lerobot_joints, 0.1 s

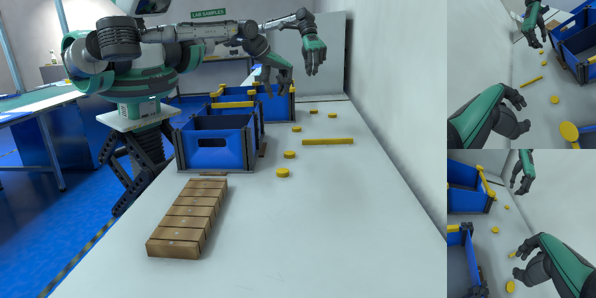R joints 111 11 -98 77 106 -50 -3, 533 144 987, -2 1 -100, 39 92 1, 21, tips 15 28 125, 24 64 126, 7 65 125, -10 40 66, -21 39 60. L joints 137 83 -120 88 119 -70 -44, 501 433 1007, 0 -1 -100, -70 71 0, 26, tips 15 -26 124, 23 -67 126, 6 -67 125, -10 -40 66, -21 -39 59. Torso joints 216. Base. Camera 1060 -683 1184, -64 68 -35, 75 65 -10
{"right_j1.pos": 110.9, "right_j2.pos": 11.0, "right_j3.pos": -97.5, "right_j4.pos": 76.6, "right_j5.pos": 105.8, "right_j6.pos": -50.3, "right_j7.pos": -3.3, "right_grip.pos": 22, "right_thumb_x.pos": 15.3, "right_thumb_y.pos": 28.3, "right_thumb_z.pos": 124.6, "right_index_x.pos": 24.1, "right_index_y.pos": 64.4, "right_index_z.pos": 125.8, "right_middle_x.pos": 6.6, "right_middle_y.pos": 65.0, "right_middle_z.pos": 125.1, "right_ring_x.pos": -9.9, "right_ring_y.pos": 39.9, "right_ring_z.pos": 65.7, "right_little_x.pos": -21.1, "right_little_y.pos": 38.8, "right_little_z.pos": 59.9, "left_j1.pos": 136.7, "left_j2.pos": 83.1, "left_j3.pos": -119.9, "left_j4.pos": 87.6, "left_j5.pos": 119.4, "left_j6.pos": -70.3, "left_j7.pos": -44.4, "left_grip.pos": 27, "left_thumb_x.pos": 15.1, "left_thumb_y.pos": -26.3, "left_thumb_z.pos": 124.2, "left_index_x.pos": 23.4, "left_index_y.pos": -67.2, "left_index_z.pos": 125.6, "left_middle_x.pos": 5.9, "left_middle_y.pos": -66.9, "left_middle_z.pos": 125.2, "left_ring_x.pos": -10.0, "left_ring_y.pos": -39.9, "left_ring_z.pos": 66.4, "left_little_x.pos": -21.4, "left_little_y.pos": -39.2, "left_little_z.pos": 59.5, "t1.pos": 216.3, "forward.pos": 0.0, "left.pos": 0.0, "turn_left.pos": 0.0}

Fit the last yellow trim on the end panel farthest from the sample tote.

{"right_j1.pos": 111.0, "right_j2.pos": 11.3, "right_j3.pos": -97.5, "right_j4.pos": 77.1, "right_j5.pos": 105.7, "right_j6.pos": -50.2, "right_j7.pos": -3.2, "right_grip.pos": 23, "right_thumb_x.pos": 15.5, "right_thumb_y.pos": 28.0, "right_thumb_z.pos": 124.7, "right_index_x.pos": 24.1, "right_index_y.pos": 64.3, "right_index_z.pos": 125.8, "right_middle_x.pos": 6.6, "right_middle_y.pos": 64.4, "right_middle_z.pos": 125.1, "right_ring_x.pos": -10.0, "right_ring_y.pos": 40.0, "right_ring_z.pos": 65.8, "right_little_x.pos": -20.9, "right_little_y.pos": 39.2, "right_little_z.pos": 59.6, "left_j1.pos": 136.9, "left_j2.pos": 83.3, "left_j3.pos": -119.8, "left_j4.pos": 88.1, "left_j5.pos": 119.1, "left_j6.pos": -70.3, "left_j7.pos": -44.1, "left_grip.pos": 27, "left_thumb_x.pos": 15.3, "left_thumb_y.pos": -26.7, "left_thumb_z.pos": 124.2, "left_index_x.pos": 23.4, "left_index_y.pos": -67.4, "left_index_z.pos": 125.6, "left_middle_x.pos": 5.9, "left_middle_y.pos": -67.1, "left_middle_z.pos": 125.2, "left_ring_x.pos": -9.7, "left_ring_y.pos": -40.1, "left_ring_z.pos": 66.6, "left_little_x.pos": -21.1, "left_little_y.pos": -38.4, "left_little_z.pos": 59.6, "t1.pos": 216.4, "forward.pos": 2.1, "left.pos": 11.0, "turn_left.pos": -1.6}
